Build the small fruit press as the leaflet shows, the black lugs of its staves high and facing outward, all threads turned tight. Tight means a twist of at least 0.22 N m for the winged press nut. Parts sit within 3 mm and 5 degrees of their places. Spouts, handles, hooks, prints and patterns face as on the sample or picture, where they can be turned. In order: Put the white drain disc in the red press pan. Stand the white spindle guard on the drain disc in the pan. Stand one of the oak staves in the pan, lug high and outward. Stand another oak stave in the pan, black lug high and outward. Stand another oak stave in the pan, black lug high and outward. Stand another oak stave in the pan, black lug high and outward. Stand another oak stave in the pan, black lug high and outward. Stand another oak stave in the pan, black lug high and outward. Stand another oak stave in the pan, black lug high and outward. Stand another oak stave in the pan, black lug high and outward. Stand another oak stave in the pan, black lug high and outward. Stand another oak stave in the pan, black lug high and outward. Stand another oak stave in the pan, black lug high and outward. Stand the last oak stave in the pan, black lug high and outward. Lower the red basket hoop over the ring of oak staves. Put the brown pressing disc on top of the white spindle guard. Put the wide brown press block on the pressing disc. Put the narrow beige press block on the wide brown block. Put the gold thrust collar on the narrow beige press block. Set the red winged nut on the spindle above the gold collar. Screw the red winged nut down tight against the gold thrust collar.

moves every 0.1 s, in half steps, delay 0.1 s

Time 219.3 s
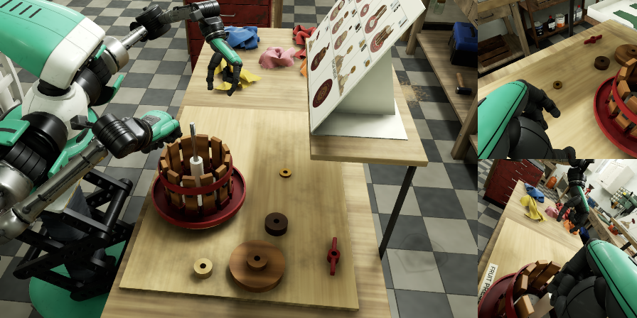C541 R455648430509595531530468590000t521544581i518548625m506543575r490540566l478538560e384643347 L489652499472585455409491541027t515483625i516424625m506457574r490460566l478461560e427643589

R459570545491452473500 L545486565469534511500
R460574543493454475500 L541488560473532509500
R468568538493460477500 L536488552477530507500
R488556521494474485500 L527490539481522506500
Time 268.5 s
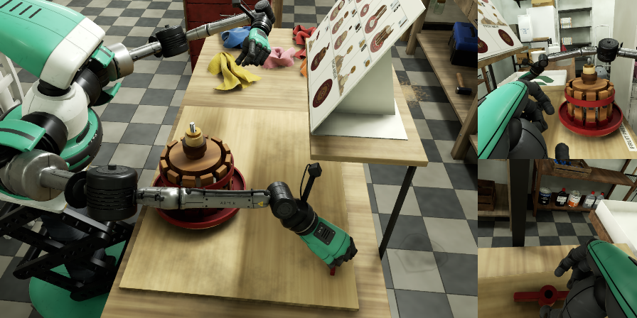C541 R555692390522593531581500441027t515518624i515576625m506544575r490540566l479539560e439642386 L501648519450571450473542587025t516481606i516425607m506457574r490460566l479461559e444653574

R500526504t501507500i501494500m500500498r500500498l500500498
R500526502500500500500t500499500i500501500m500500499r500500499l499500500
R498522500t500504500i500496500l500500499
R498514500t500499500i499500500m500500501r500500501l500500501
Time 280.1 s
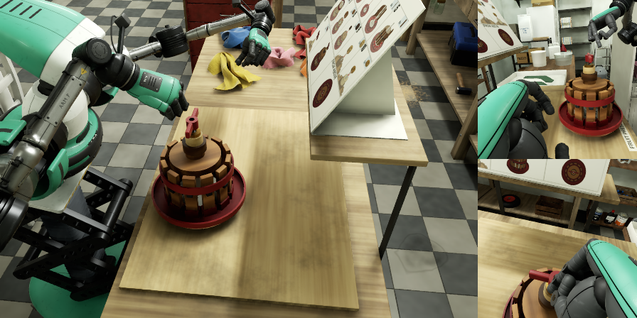C541 R464629441510588546598498481000t521544580i517548625m506544574r490540567l478539560e399626356 L501648519450571451473542587025t516481606i516425607m506457574r490460566l479461559e445653574

R516550520
R535526524500500500500
R554506516
R570500498
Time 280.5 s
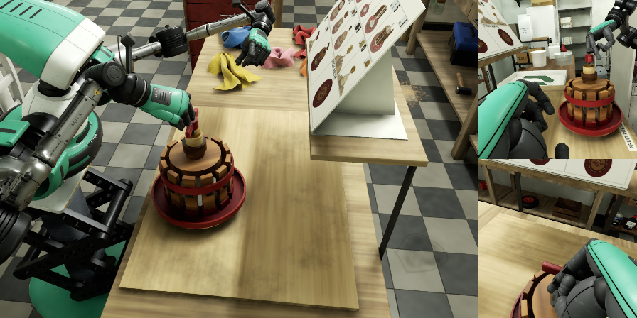C541 R468638445507587549599498489000t521544580i517548625m506544574r490540567l478539560e400630355 L501648519450571451473541587025t516481606i516425607m506457574r490460566l479461559e445653574

R569502470
R554502442i499502501e495514492
R522502425e469522477
R485500421i499503501e450528469
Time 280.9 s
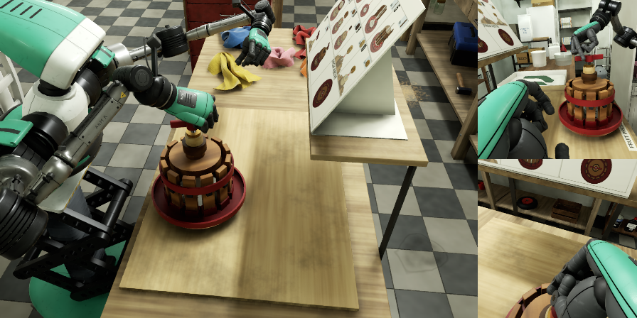C541 R481638441506587549599498490000t521544580i518546624m506544574r490540567l478539560e404631356 L501648519450571451473542587025t516481606i516425607m506457574r490460566l479461559e445653574

R453500439e444530470
R430500464e439526473
R423498498
R429498532
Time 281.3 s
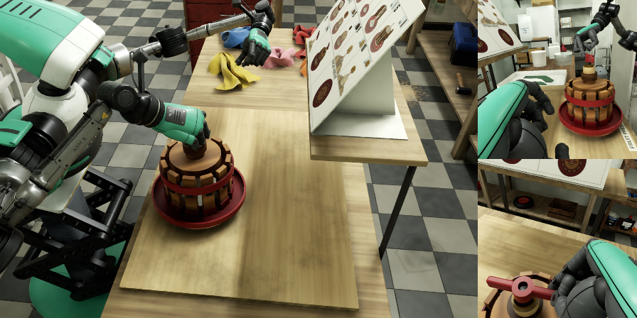C541 R474638428507587549599498489000t521544580i517550625m506544574r490540567l478539560e393637350 L501648519450571451473542587025t516481606i516425607m506457574r490460566l479461559e444653574

R450500560
R480500577i500498499
R516500575
R547500561i500498499
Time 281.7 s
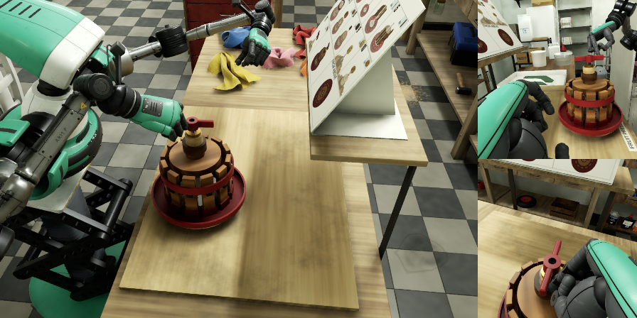C541 R463638438508587549599498489000t521544580i517549625m506544574r490540567l478539560e393634351 L501648519450571451473541587025t516481606i516425607m506457574r490460566l479461559e444653574

R568502533e551478528
R578502499e534488520
R569500466i500502501
R547500438
